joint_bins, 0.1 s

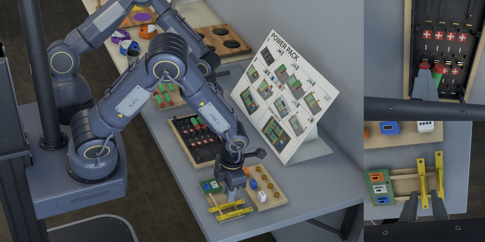R joints 6 30 -22 109 -13 35 -12, 406 -359 67, 0 0 -100, -2 -100 0, 22. L joints -11 58 18 87 -43 53 -37, 493 8 56, 0 0 -100, -100 1 0, 0. Torso joints 527. Base. Camera -120 -1261 1169, 30 72 -63, 93 -37 2

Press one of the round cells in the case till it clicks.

128 128 128 128 128 128 128 50 128 129 127 128 127 127 128 1 128 128 128 128
